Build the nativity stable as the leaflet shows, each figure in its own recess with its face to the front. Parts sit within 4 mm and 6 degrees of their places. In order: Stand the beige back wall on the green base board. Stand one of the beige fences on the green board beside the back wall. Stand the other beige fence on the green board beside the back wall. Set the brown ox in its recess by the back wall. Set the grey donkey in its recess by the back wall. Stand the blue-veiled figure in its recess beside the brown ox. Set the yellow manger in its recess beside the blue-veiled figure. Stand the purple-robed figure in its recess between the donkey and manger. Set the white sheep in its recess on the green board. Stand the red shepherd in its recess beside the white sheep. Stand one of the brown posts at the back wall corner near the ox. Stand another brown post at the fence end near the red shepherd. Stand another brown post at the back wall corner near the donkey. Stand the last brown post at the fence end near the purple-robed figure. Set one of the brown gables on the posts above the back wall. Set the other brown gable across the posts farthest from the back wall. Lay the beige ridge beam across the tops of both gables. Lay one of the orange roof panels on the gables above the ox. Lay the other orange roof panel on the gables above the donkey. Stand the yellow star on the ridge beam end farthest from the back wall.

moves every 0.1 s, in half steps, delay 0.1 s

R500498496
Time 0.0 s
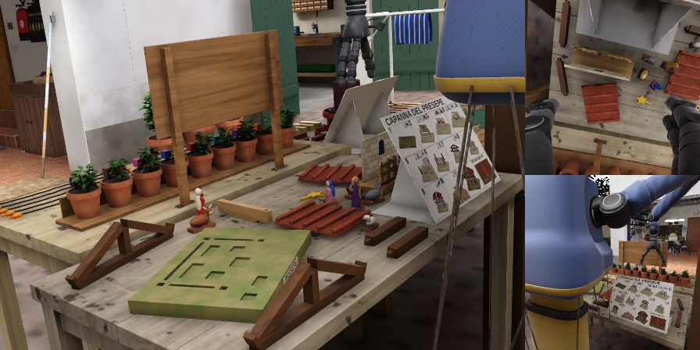C515 R566553696501600500446501416152t500408677i515590678m485590678e645399726

B500505500
B502518500
R500496494 B503533500
B504546500
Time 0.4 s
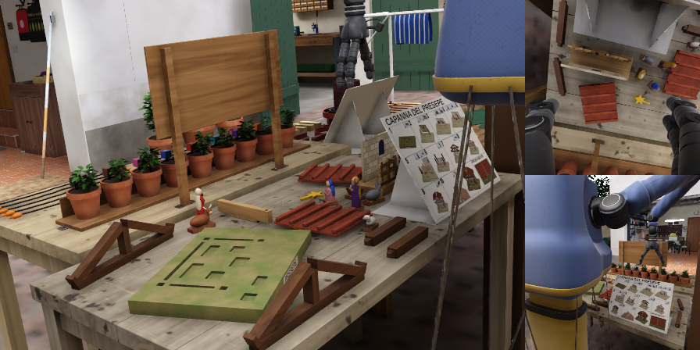C515 R564554694501600500446500416152t500408677i515590678m485590678e642399724

B504552501
B505552501
B504544501
B503531500
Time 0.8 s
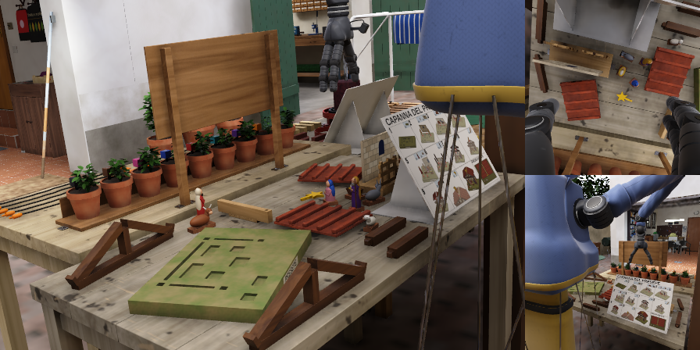C515 R549553674501600501446501416152t500408677i515590678m485590678e629398708

B501515500
B498512497
B495521491
B493534483
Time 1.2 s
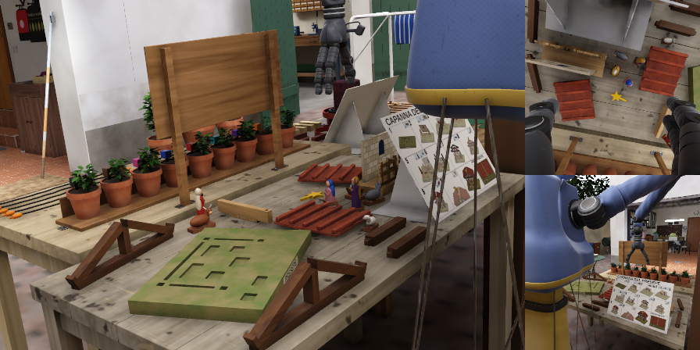C515 R548554671501600499445500416152t500408677i515590678m485590678e627399700

B490546477
B489556472
B489561469
B488559471
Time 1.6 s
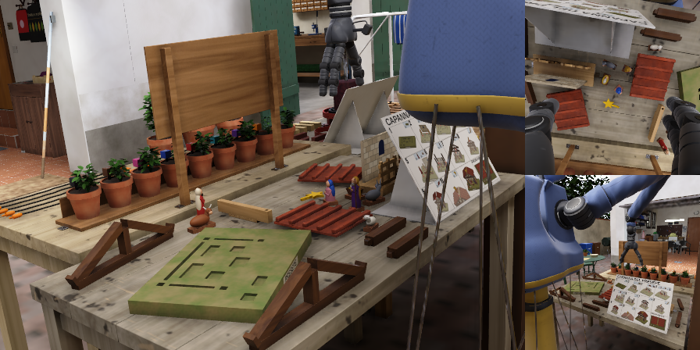C515 R550553653501600500440501420152t500408677i515590678m485590678e629398681

B488554474
R504502508 B490545478
B492533484
B495518491
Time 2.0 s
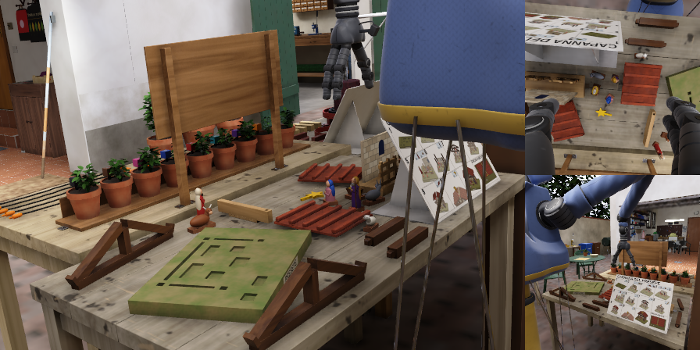C515 R552553637501600500434501425152t500408677i515590678m485590678e635399655

hold
hold
hold
hold
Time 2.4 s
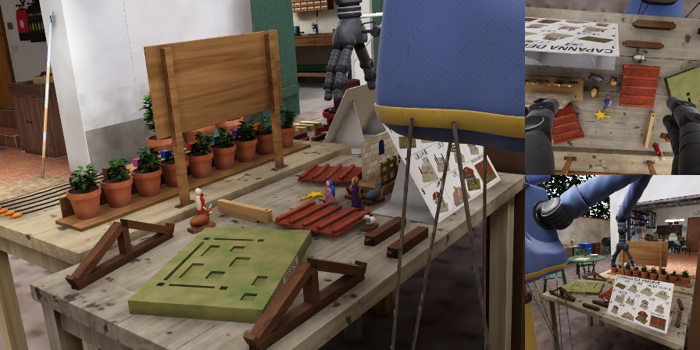C515 R553554637501600500433500425152t500408677i515590678m485590678e635399654

hold
hold
hold
hold
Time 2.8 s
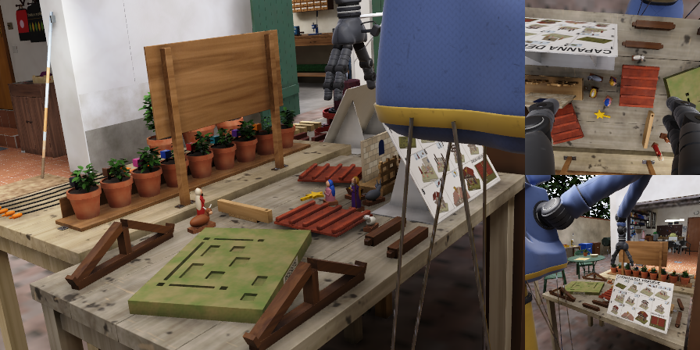C515 R552553636501600500434501425152t500408677i515590678m485590678e635399653

hold
hold
R522492503498504504500t500504500i500496500m500496500
R547488509494506506500t500512500i500488500m500488500
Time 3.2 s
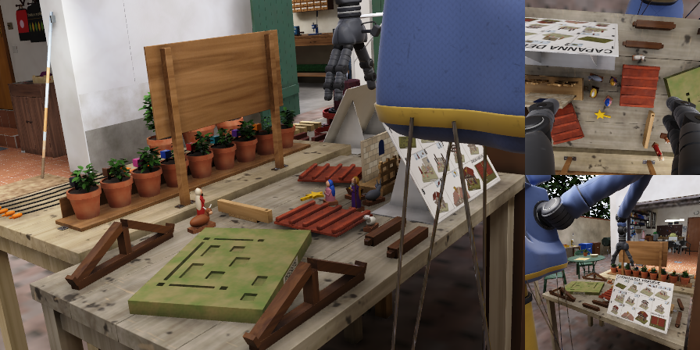C515 R554553637500600499433500426152t500409677i515589678m485589678e638400653

R565486516493508510500t500511500i500489500m500489500
R567486516493508510500t500510499i500490499m500490499
R567488516493508510500t500507499i500490499m500490499
R553490513492508506500t500506500i500489500m500489500
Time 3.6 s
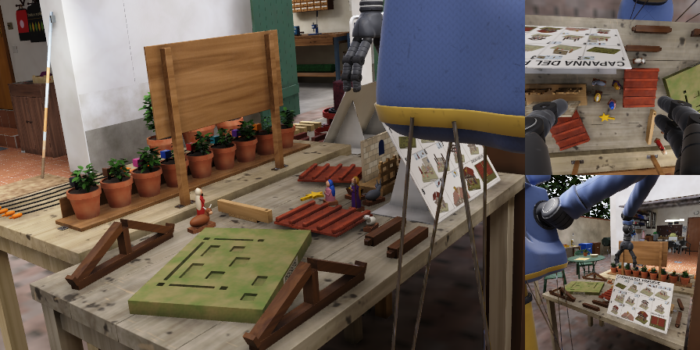C515 R566551640493600494430491430130t500422677i515575678m485575678e661407651

R533492508494506504500t500506500i500488500m500488500
R518494503t500507500i500488500m500488500
R516494501500502500500t500508500i500488500m500488500
R518494503498502502500t500508500i500488500m500488500
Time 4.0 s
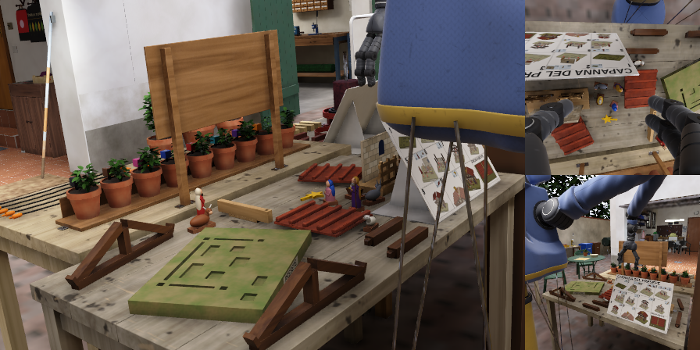C515 R573550642489599491428485433104t500432677i515559678m485559678e681417647

R520494503498502502500t500508500i500488500m500488500
R520494503498504502500t500509500i500488500m500488500e544544491
R518494503t500509500i500488500m500488500e546552493
R518494501498502502500t500510500i500488500m500488500e546562491
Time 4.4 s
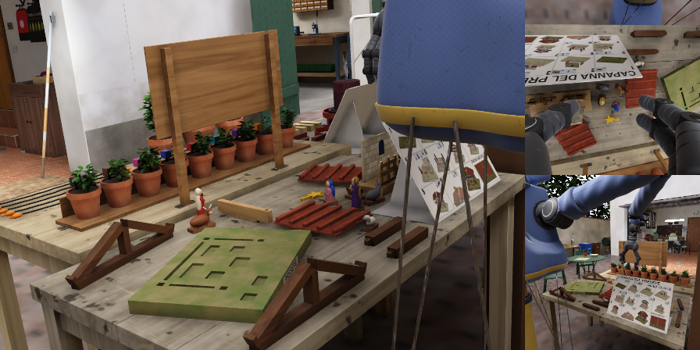C515 R577549643486598489426483435082t500441677i515546678m485546678e688423646

R518494501498502502500t500510500i500488500m500488500e545558489
R518494501498504502500t500511500i500488500m500488500e541554487
R516494503498502502500t500512500i500488500m500488500e537552488
R516496503498502502500t500512500i500488500m500488500e533540486
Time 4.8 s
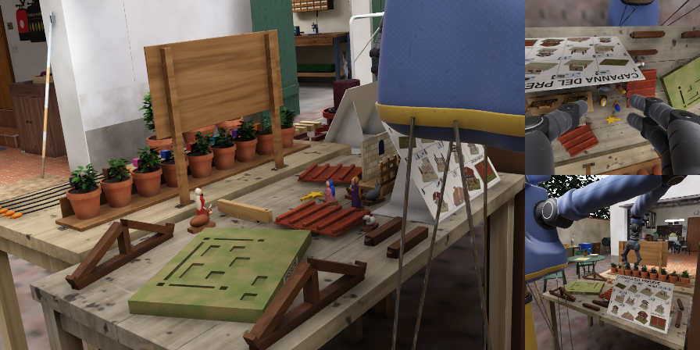C515 R581548644484598488426480436051t500456677i515530678m485530678e699437643

R518496503498502502500t500512500i500495500m500495500e527526484
R518494501498502500500t500512500i500495500m500495500
R520492503498502502500t500513500e525482476
R526494504496504504500t500503499i500497499m500497499e524450466
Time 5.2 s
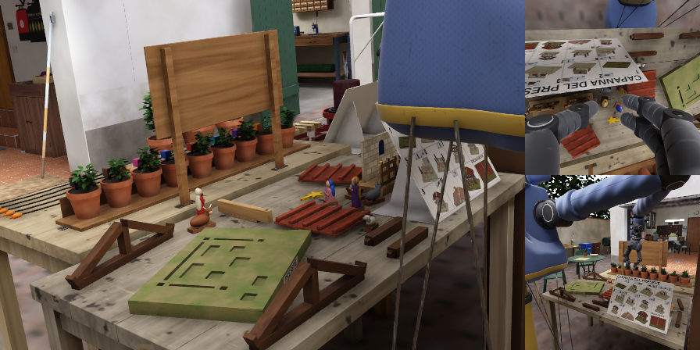C515 R585548645482597486425477438028t500472677i515522678m485522678e704439639

R530492506496504504500t500511496i500489497m500489497e524428460
R530490506496504504500t500502500i500499500m500499500e522428461
R530492506496504504500t500512497i500493498m500493498
R530492506496504506500t500499502i500505502m500505502
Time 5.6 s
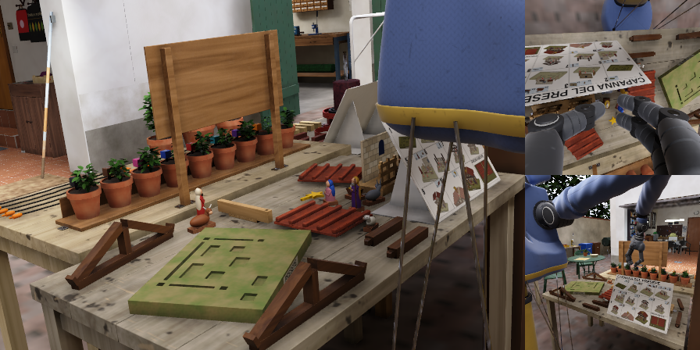C515 R590547646478596484424473440016t500478675i515517677m485517677e707429633

R532492506496504506500
R535490508496506506500t500496502
R551488511495508508500i500502500m500502500
R571486518491510511500
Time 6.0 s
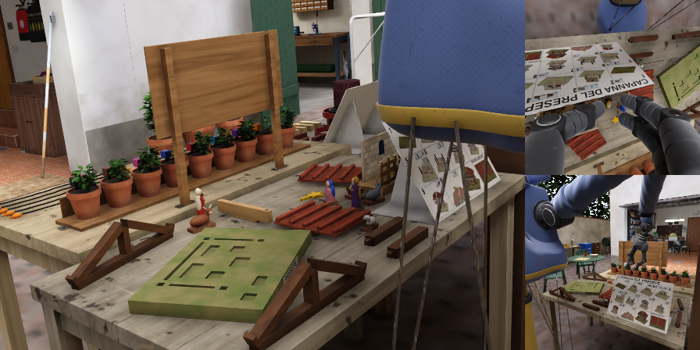C515 R597546648474595482423468444020t500478676i515520678m485520678e712419625

R575484517491508511500
R561488512493508508500
R532492506496504506500
R512496501
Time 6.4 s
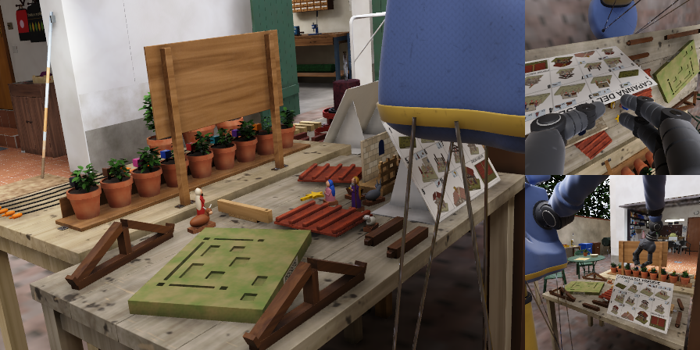C515 R611543652466591478423459451020t500478676i515521678m485521678e718409613

R500498500500500500500
hold
hold
hold
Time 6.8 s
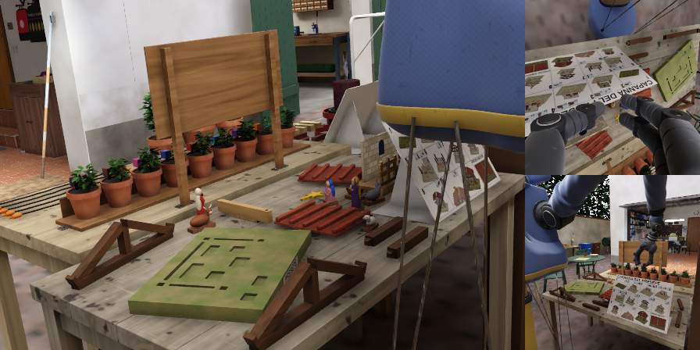C515 R611543652465591478423459451020t500478676i515521678m485521678e718408611

R500496494
R499494492
hold
hold
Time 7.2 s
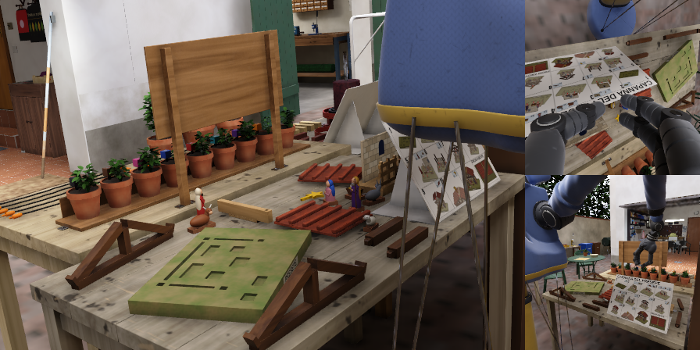C515 R611543652465591478423459451020t500478676i515521678m485521678e718408611

hold
R480496495498508496500
R457494493497516492500
R427500493497524488500
R412510496497530484500
